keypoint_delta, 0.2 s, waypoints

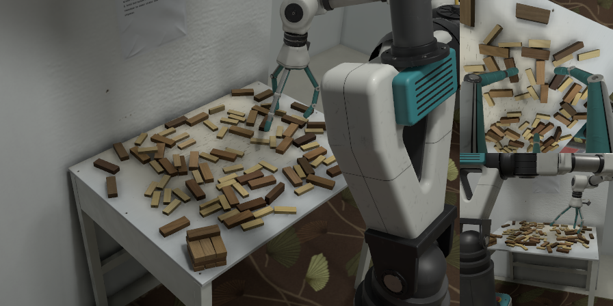R 164 819 1318, -3 100 -7, 53 -5 -85, 145, tips 0 -49 199, 43 24 199, -119 69 177. Base. Camera 881, 1 59 81, 100 -1 0

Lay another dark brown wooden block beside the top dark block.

R548514600522498517470502491i500500501m501499501 B500500500
